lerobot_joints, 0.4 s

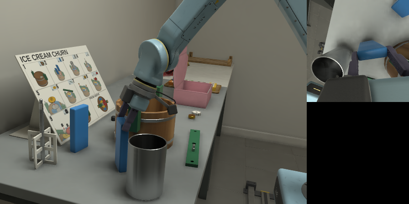R joints 17 31 15 115 15 22 -65, 569 -3 135, 30 22 -93, 58 -81 0, 60. Torso joints 515. Base. Camera 319 650 407, 26 -92 -28, -95 -29 7
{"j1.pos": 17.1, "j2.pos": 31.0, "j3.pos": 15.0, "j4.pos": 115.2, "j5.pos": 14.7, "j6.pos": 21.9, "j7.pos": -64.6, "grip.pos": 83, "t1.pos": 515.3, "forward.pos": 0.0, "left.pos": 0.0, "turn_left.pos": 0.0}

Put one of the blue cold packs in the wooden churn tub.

{"j1.pos": 17.0, "j2.pos": 30.4, "j3.pos": 14.9, "j4.pos": 115.1, "j5.pos": 14.4, "j6.pos": 22.7, "j7.pos": -64.5, "grip.pos": 69, "t1.pos": 515.3, "forward.pos": 0.0, "left.pos": 0.0, "turn_left.pos": 0.0}
